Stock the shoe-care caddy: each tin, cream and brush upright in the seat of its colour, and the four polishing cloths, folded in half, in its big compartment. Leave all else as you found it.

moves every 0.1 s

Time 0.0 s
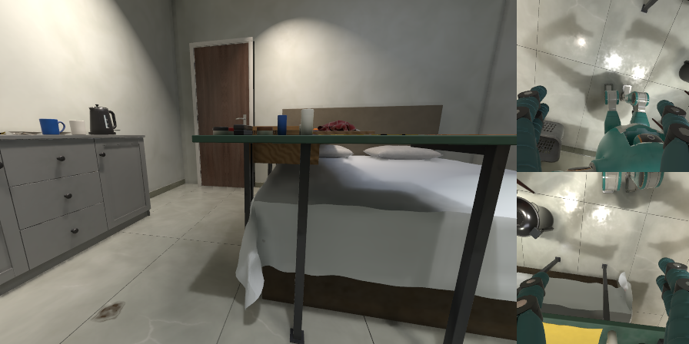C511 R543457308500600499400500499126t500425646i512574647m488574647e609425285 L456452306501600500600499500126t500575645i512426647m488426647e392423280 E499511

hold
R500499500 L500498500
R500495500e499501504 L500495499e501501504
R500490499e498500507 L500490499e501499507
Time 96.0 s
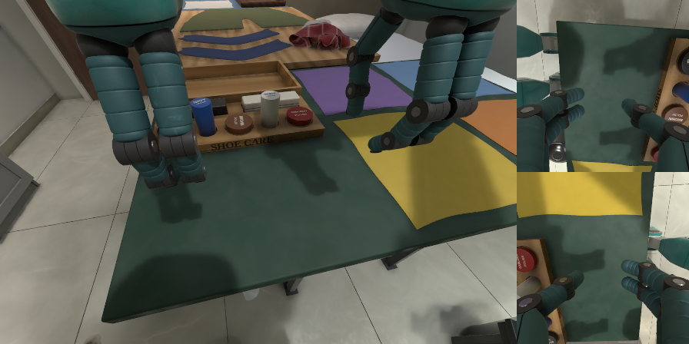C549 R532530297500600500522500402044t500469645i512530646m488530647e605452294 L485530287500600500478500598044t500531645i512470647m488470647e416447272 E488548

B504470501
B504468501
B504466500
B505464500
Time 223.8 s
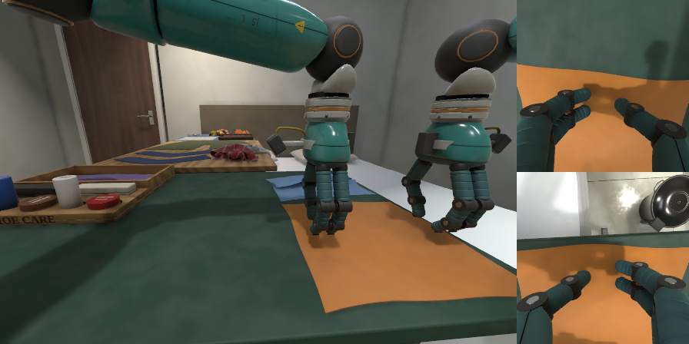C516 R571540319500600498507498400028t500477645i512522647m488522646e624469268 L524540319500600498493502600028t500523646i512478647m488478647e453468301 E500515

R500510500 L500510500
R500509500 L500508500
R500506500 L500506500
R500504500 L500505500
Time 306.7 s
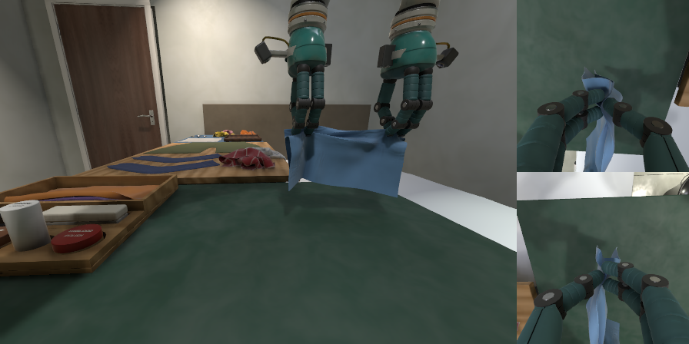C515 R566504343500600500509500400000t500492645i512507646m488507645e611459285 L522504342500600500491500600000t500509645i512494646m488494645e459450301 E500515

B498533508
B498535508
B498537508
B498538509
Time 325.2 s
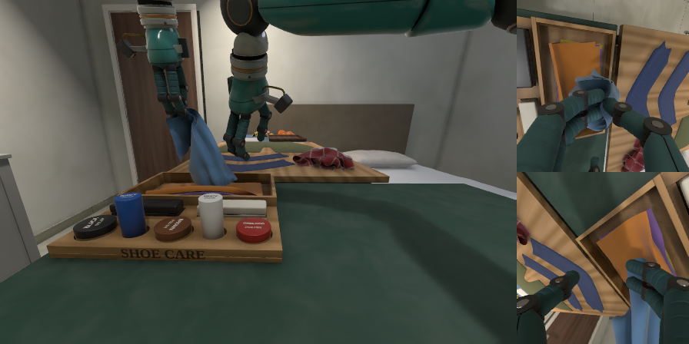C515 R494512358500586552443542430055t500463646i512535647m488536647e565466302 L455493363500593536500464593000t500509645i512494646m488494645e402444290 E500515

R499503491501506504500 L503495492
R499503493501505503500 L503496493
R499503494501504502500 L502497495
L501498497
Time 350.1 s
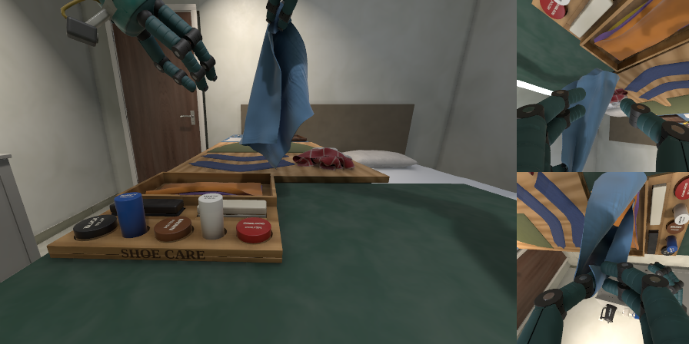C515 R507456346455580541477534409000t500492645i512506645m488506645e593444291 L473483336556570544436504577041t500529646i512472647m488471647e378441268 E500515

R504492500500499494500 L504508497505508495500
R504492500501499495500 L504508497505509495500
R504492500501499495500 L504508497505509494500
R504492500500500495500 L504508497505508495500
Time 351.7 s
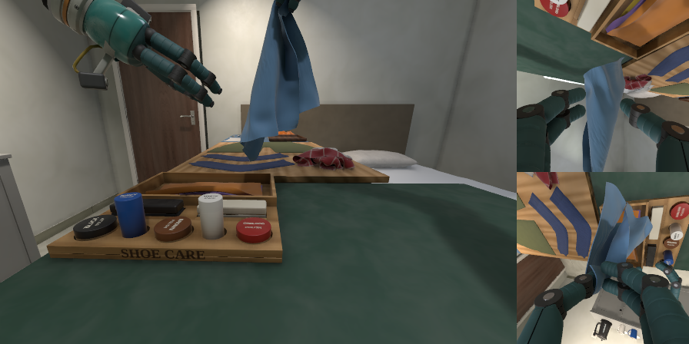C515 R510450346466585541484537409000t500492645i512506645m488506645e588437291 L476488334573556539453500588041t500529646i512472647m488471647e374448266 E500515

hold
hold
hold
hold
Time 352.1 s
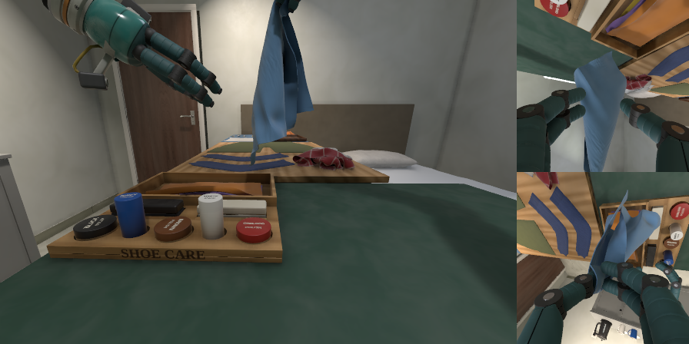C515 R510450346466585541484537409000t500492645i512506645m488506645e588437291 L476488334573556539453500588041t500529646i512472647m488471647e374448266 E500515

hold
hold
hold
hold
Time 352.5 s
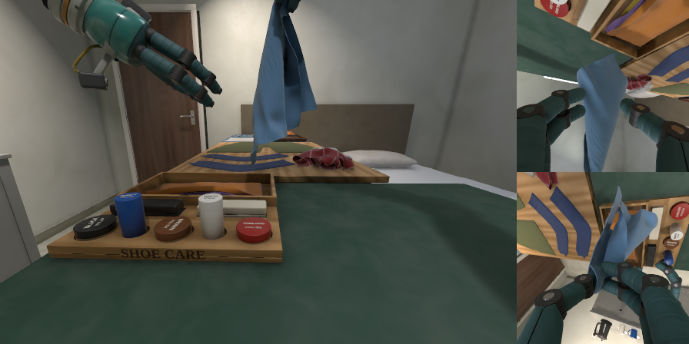C515 R510450346466585541484537409000t500492645i512506645m488506645e588437291 L476488334573556539453500588041t500529646i512472647m488471647e374448266 E500515

hold
hold
hold
hold
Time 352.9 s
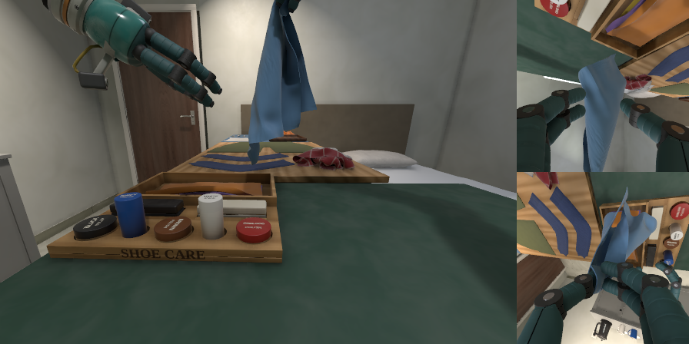C515 R510450346466585541484537409000t500492645i512506645m488506645e588437291 L476488334573556539453500588041t500529646i512472647m488471647e374448266 E500515

hold
hold
hold
hold
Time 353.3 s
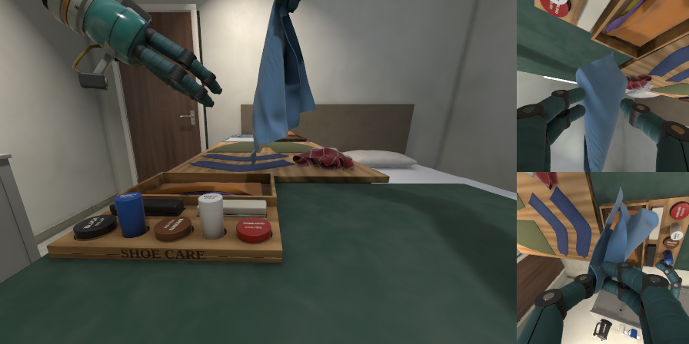C515 R510450346466585541484537409000t500492645i512506645m488506645e588437291 L476488334573556539453500588041t500529646i512472647m488471647e374448266 E500515

hold
hold
hold
hold
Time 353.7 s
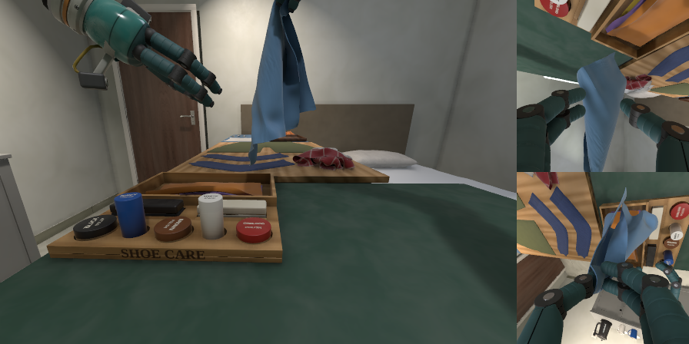C515 R510450346466585541484537409000t500492645i512506645m488506645e588437291 L476488334573556539453500588041t500529646i512472647m488471647e374448266 E500515

hold
hold
hold
hold
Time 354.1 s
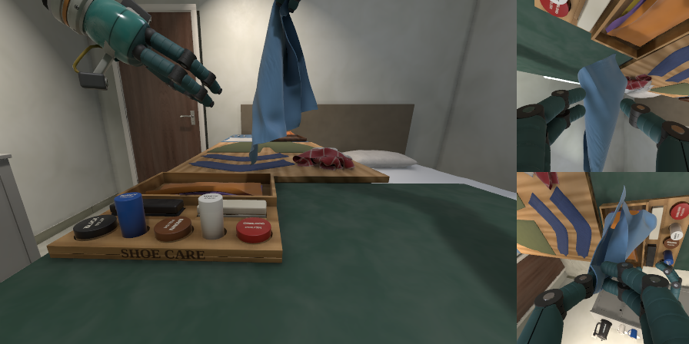C515 R510450346466585541484537409000t500492645i512506645m488506645e588437291 L476488334573556539453500588041t500529646i512472647m488471647e374448266 E500515

hold
hold
hold
hold
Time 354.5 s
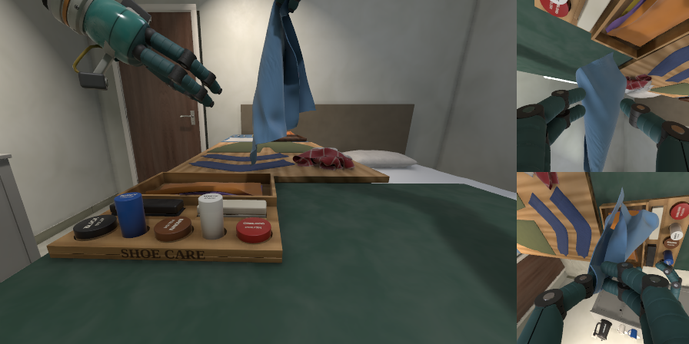C515 R510450346466585541484537409000t500492645i512506645m488506645e588437291 L476488334573556539453500588041t500529646i512472647m488471647e374448266 E500515

hold
R500500501500501501500 Lt500495500i500505500m500506500
R501500501499503502500 L501500499
R502500502498506503500 L502500499t500499500i500501500m500501500
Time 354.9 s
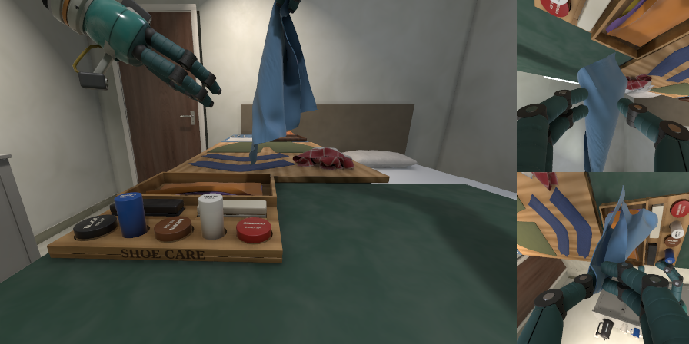C515 R510450346466585541480536409000t500492645i512506645m488506645e588437291 L476488334573556539453500588033t500525646i512475647m488476647e374448266 E500515

R502500503498509503500 L503500499501499500500t500494499i500505499m500505499
R503500503497510504500 L502500499501498499500t500499500i500501500m500501500
R503499503497510505500 L502499499t500495499i500504499m500505499
R503499503497511505500 L502500499500498500500t500501500i500500501m500499500
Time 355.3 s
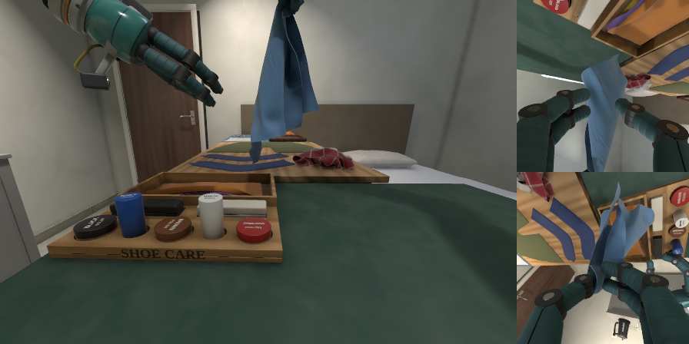C515 R512450348467584542465531412000t500492645i512506645m488506645e588437291 L477488333573555541451500587027t500523645i512478646m488478646e374448266 E500515

R503500504497511505500 L503500499500498500500m500499500
R503500504497510504500 L503500499
R503500503496510504500 L502499499501499499500
R502499503496510505500 L502499499501498499500
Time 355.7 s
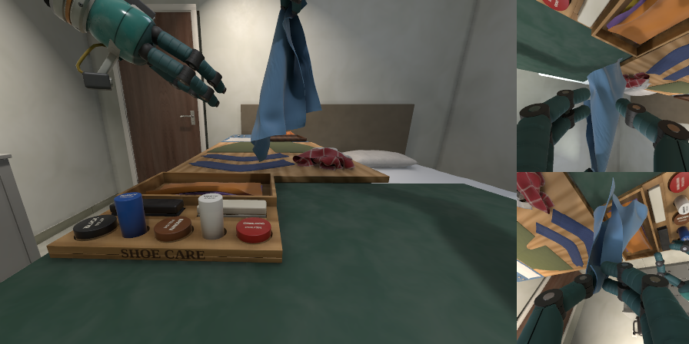C515 R513450349468584543450523417000t500492645i512505645m488506645e588437291 L478488333573554543449500586030t500524645i512477647m488477646e374447266 E500515

R502500503497511505500 L502499499
R503500503497511505500 L503500499500498500500
R503500503497510504500 L503500499
R503500504497510504500 L503500499500498500500
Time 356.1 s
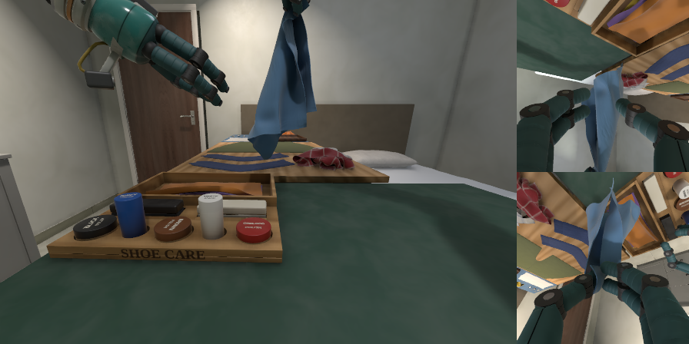C515 R514450351469584544436516425000t500492645i512505645m488506645e588438291 L479488332572554544447500585030t500524645i512477647m488477646e375447267 E500515

R503500504497511505500e502498498 L502500498
R503499503497511505500e501497498 L502500498501498499500e501497500
R503499503497511505500 L502499499
R503500503497510505500 L502499499500499499500
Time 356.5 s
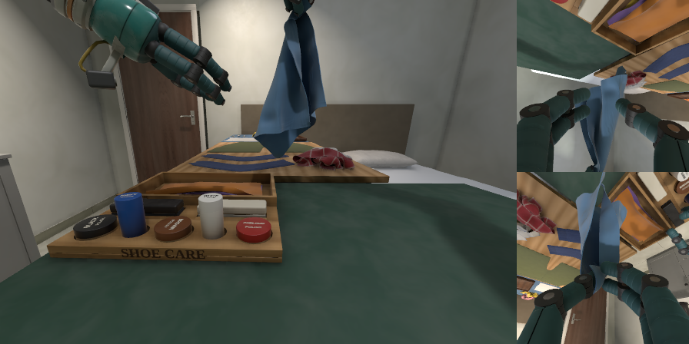C515 R517453351470584545423507436000t500492645i512505645m488506645e589439290 L481490331571553546445500584030t500524645i512477647m488477646e376449266 E500515

R503501504496510504500 L503500499500498499500
R503499504496511504500 L503499499
R503499503497511505500 L502499499500498500500
R503500503497510505500 L502500499
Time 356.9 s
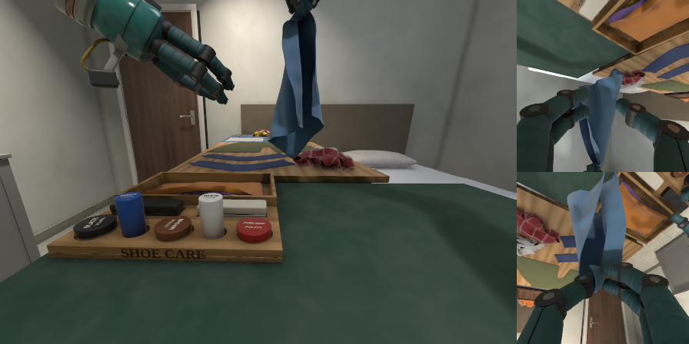C515 R518453353472584546414499449000t500492645i512505645m488506645e589439290 L482490331570552548443500582030t500524645i512477647m488477646e376449267 E500515

R503500503497510505500 L503500499501499500500
R502500504497511504500 L503499499501498499500
R502500503497511504500 L504499499
R502500503497510505500 L504499500500498499500
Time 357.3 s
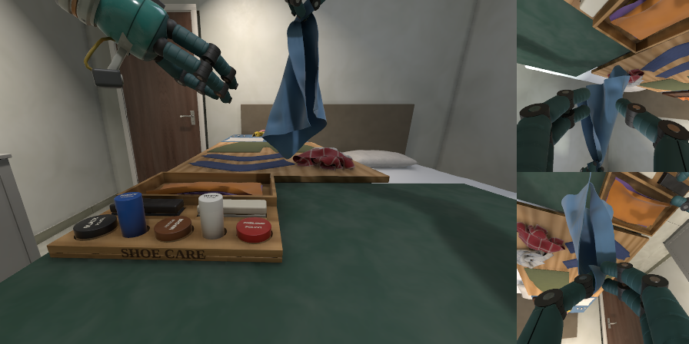C515 R519453354474585546407491463000t500492645i512505645m488506645e589439290 L484490330570551550442500581030t500524645i512477647m488477646e377449268 E500515

R502500503498511505500 L505499500500498500500
R502500503498511504500 L505500500501498500500
R502499503498511504500 L505499500501498499500
R502499503497511504500e498495499 L505499500500498499500
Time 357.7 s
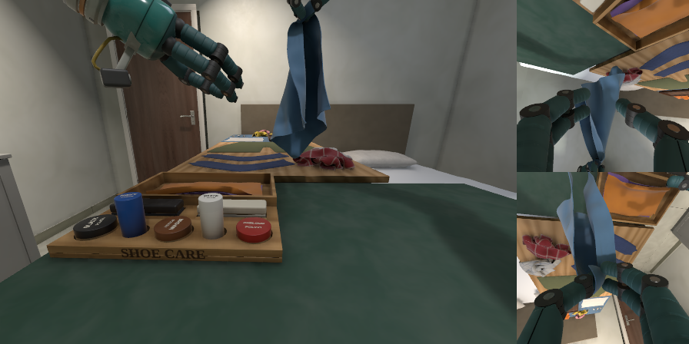C515 R520452355475585547404485477000t500492645i512505645m488506645e588439290 L486489331569550552439500579030t500524645i512477647m488477646e378451270 E500515

R502500503497511505500 L505499500500498500500
R502499503498510505500 L505499500501498500500
R502501503498510504500 L505500500501498499500
R501500502498511504500 L505499499500498499500
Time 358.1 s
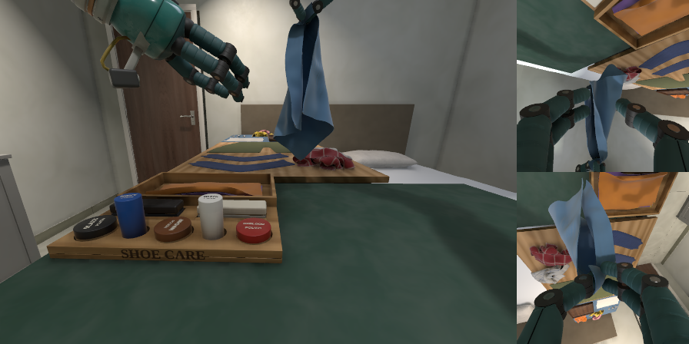C515 R520450358478585548403477495000t500492645i512505645m488506645e587436291 L487486331567549555437500577030t500524645i512477647m488477646e378449272 E500515

R501500503497511505500 L505499500500498500500
R502499503497511505500 L505498500501498500500
R503500503498511504500 L505499500501498499500
R502500503498511504500 L505499499500498499500
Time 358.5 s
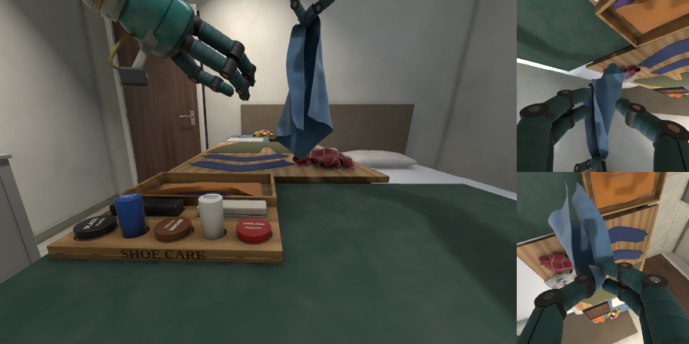C515 R521450359480585548405471512000t500492645i512505645m488506645e586435291 L489486331566549557434500575030t500524645i512477647m488477646e380450274 E500515

R502500503497511504500 L505499499500498500500
R502500503497511504500 L505499500501498500500
R502500503498510505500 L505500500501498500500
R501500503498510505500 L505499500500498499500
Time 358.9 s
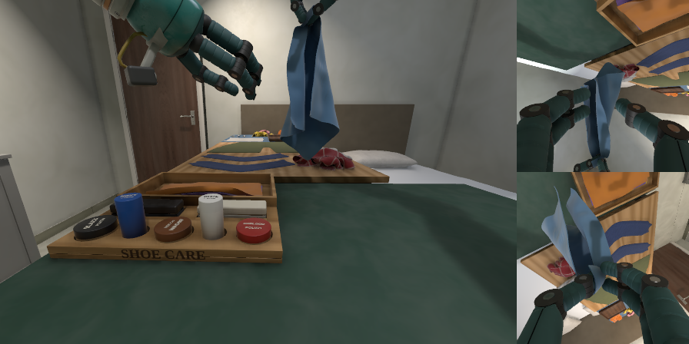C515 R521450360482586548411465528000t500492645i512505645m488506645e584435292 L491486331564548560432500573030t500524645i512477647m488477646e382451277 E500515

R502499503498511504500 L505499500500497499500
R501500503497511504500 L505499500
R502500503497511505500 L505499500501498500500
R502500503498510504500 L505499500
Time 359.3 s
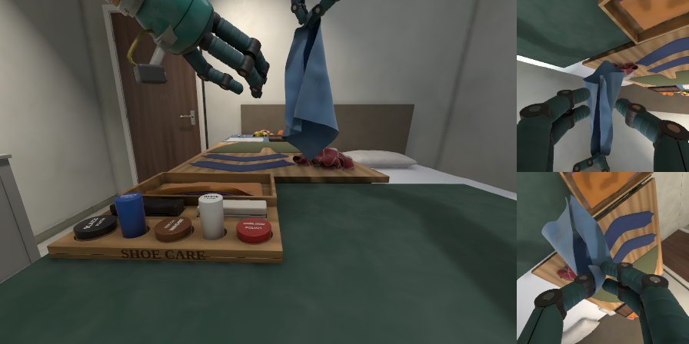C515 R522450361484587547419461544000t500492645i512505645m488506645e583435292 L493485331563547562430500571030t500524645i512477647m488477646e384453279 E500515

R502499502499509503500 L505500499500498500500
R501499501499506503500 Le503506504
R500500501499504502500e499496499 L501499500
R500500501 L501500500
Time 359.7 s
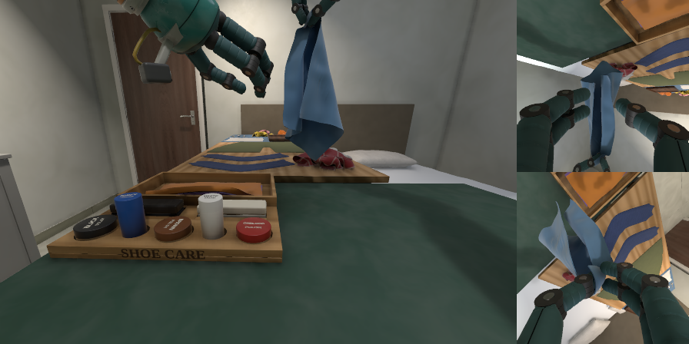C515 R523450362485587547424459551000t500492645i512505645m488506645e582434292 L494485331562547563429500570030t500524645i512477647m488477646e385454281 E500515

hold
hold
hold
hold
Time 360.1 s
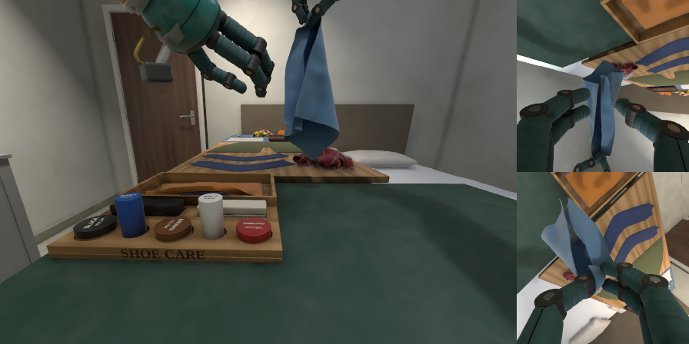C515 R523449362485587547424459551000t500492645i512505645m488506645e582434292 L495485331562547563429500570030t500524645i512477647m488477646e385454281 E500515

hold
hold
hold
hold
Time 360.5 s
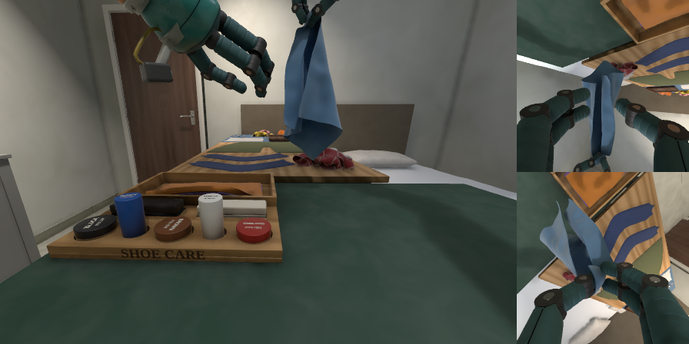C515 R523450362485587547424459551000t500492645i512505645m488506645e582434292 L495485331562547563429500570030t500524645i512477647m488477646e385454281 E500515

hold
hold
hold
hold
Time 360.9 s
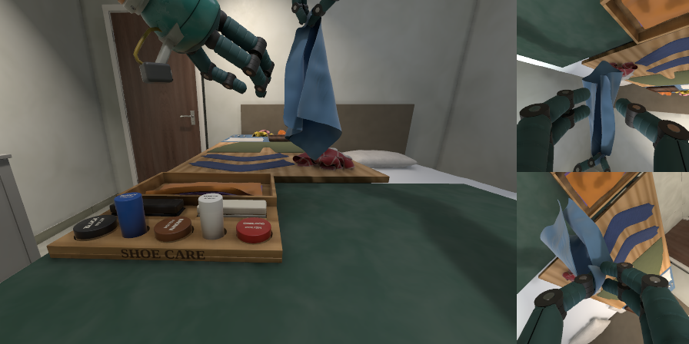C515 R523450362485587547424459551000t500492645i512505645m488506645e582434292 L495485331562547563429500570030t500524645i512477647m488477646e385454281 E500515

hold
hold
hold
hold
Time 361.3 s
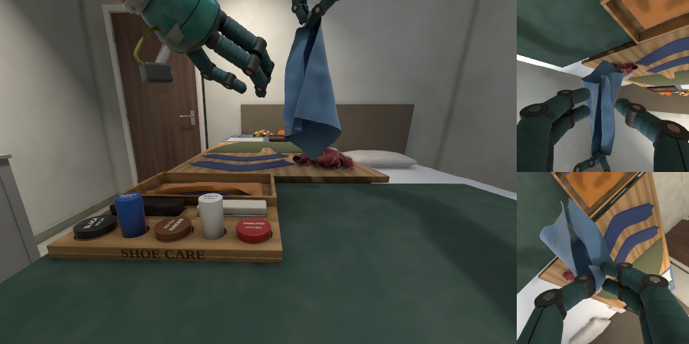C515 R523450362485587547424459551000t500492645i512505645m488506645e582434292 L495485331562547563429500570030t500524645i512477647m488477646e385454281 E500515

hold
hold
hold
hold
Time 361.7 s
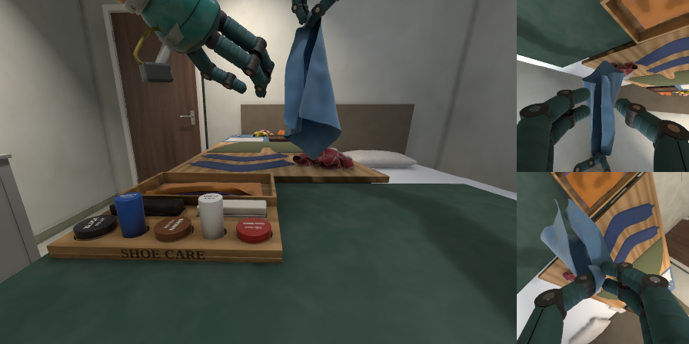C515 R523450362485587547424459551000t500492645i512505645m488506645e582434292 L495485331562547563429500570030t500524645i512477647m488477646e385454281 E500515

hold
hold
hold
hold
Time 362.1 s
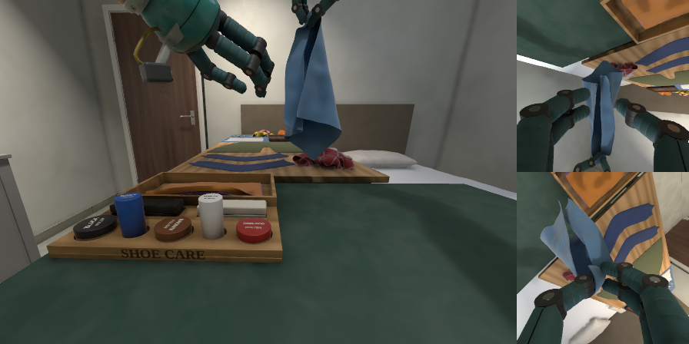C515 R523450362485587547424459551000t500492645i512505645m488506645e582434292 L495485331562547563429500570030t500524645i512477647m488477646e385454281 E500515

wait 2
L504501503500501499500t500496500i500505499m500504500
L508502505501502499500
L511503508501503499500t500501500i500502499m500501500
L513503509501504499500t500495499i500505499m500504499
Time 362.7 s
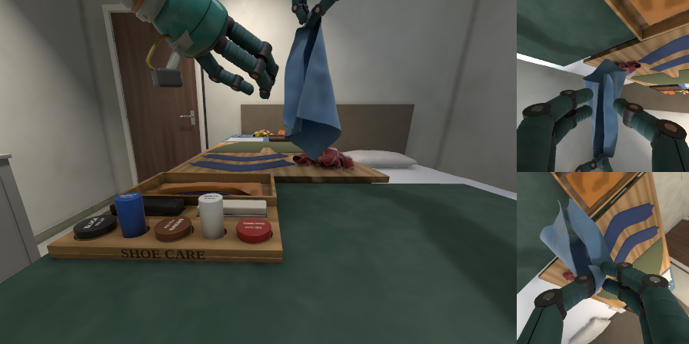C515 R523450362485587547424459551000t500492645i512505645m488506645e582434292 L498485333564546562431500572024t500521645i512481646m488480646e387456283 E500515

L515503509501505499500t500498500i500501500m500501500
L515504509501505499500t500495499i500503499m500504499
L514504510500505499500t500491497i500507498m500508498
L514503510501505499500t500501501i500499501m500500501
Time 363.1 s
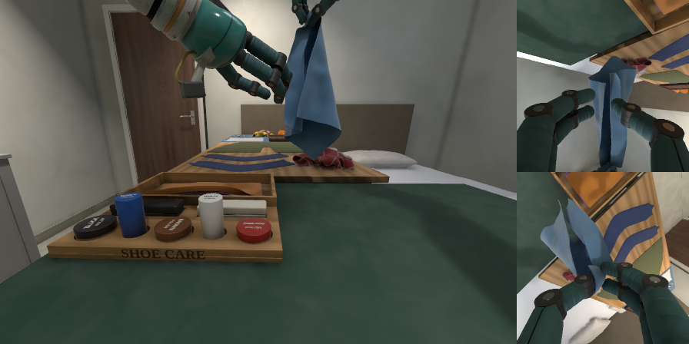C515 R523450362485587547424459551000t500492645i512505645m488506645e582434292 L504487337569545557436500577015t500516644i512484645m488484645e391458286 E500515

L515502510501504499500m500498501
L514503509501504499500
L511502507501503499500e509501506
L508502505501503499500e507499504
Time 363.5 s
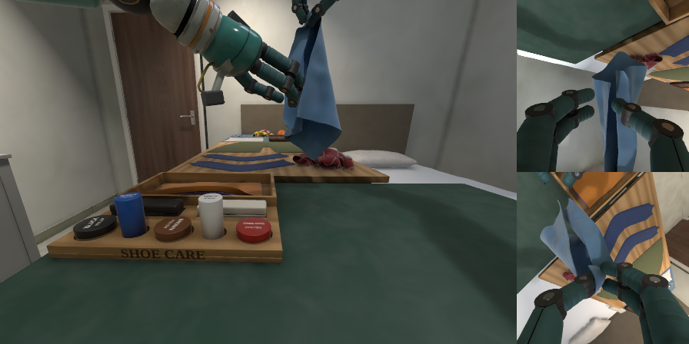C515 R523450362485587547424459551000t500492645i512505645m488506645e582434292 L510488341573543554441500580020t500519646i512482647m488482646e395460289 E500515

L504501503
hold
hold
hold
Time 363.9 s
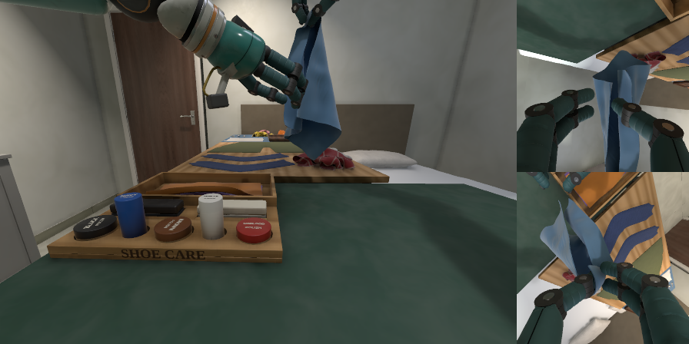C515 R523450362485587547424459551000t500492645i512505645m488506645e582434292 L511488341574542553442500581020t500519646i512482647m488482646e396460290 E500515

L503501502
L506503505
L508504507
L508503508
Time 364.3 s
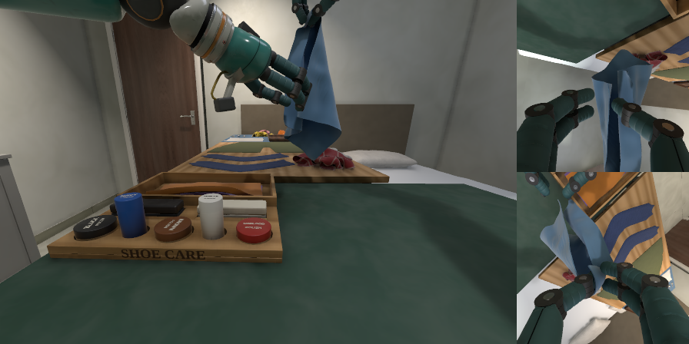C515 R523450362485587547424459551000t500492645i512505645m488506645e582434292 L513490344574542553442500581020t500519646i512482647m488482646e398461291 E500515

L508503507
L508503506
L508503505
L507502505
